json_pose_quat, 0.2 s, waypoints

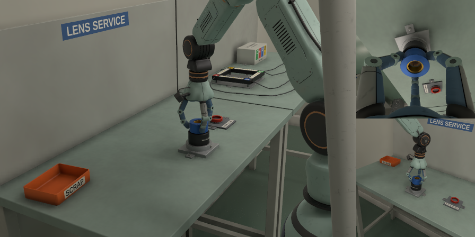R 424 -230 86, 1 0 -100, 73 -69 1, 52, tips 0 -35 145, 29 16 146, -30 16 146. Base. Camera -166 901 590, 47 -81 -35, -87 -50 -2
{"arm": {"position": [0.424, -0.230, 0.086], "rotation": [0.003, 0.919, 0.395, 0.003], "gripper": 0.052, "thumb": [0.000, -0.035, 0.145], "index": [0.029, 0.016, 0.146], "middle": [-0.030, 0.016, 0.146]}, "base": [0.000, 0.000, 0.000]}

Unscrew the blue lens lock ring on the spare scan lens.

{"arm": {"position": [0.423, -0.231, 0.088], "rotation": [0.005, 0.804, 0.595, 0.003], "gripper": 0.037, "thumb": [0.000, -0.011, 0.135], "index": [-0.007, -0.005, 0.125], "middle": [0.009, -0.002, 0.124]}}
